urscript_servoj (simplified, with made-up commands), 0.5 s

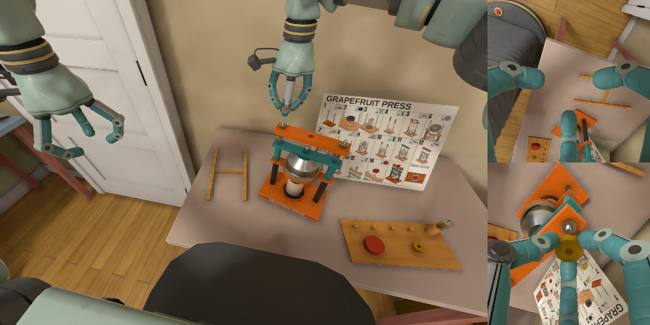R joints 117 5 -104 64 -98 112 -159, 550 0 339, 0 0 -100, 100 -3 0, 22, tips 0 -19 146, 17 9 146, -17 9 146. L joints 131 73 -99 122 -117 139 49, 333 371 339, 1 0 -100, 64 77 0, 50, tips 0 33 133, 28 -16 134, -28 -16 134. Torso joints 326. Base. Camera 104 18 600, 67 13 -73, 20 -98 0
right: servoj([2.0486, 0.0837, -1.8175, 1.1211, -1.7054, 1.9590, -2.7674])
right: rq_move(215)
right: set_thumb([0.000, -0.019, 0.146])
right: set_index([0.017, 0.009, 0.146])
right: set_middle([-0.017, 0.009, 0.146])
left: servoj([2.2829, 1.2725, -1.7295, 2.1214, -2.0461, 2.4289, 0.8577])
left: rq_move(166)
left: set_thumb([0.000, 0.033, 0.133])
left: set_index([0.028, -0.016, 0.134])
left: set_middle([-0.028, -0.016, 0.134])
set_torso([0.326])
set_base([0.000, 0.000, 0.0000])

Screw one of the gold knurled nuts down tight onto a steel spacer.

right: servoj([2.0196, 0.0948, -1.8150, 1.1529, -1.7139, 1.9258, -2.7318])
right: rq_move(241)
right: set_thumb([0.001, -0.006, 0.140])
right: set_index([0.001, 0.001, 0.137])
right: set_middle([-0.003, 0.000, 0.139])
left: servoj([2.2825, 1.2726, -1.7300, 2.1205, -2.0463, 2.4284, 0.8571])
left: set_index([0.029, -0.016, 0.134])
set_base([0.000, 0.000, 0.0004])
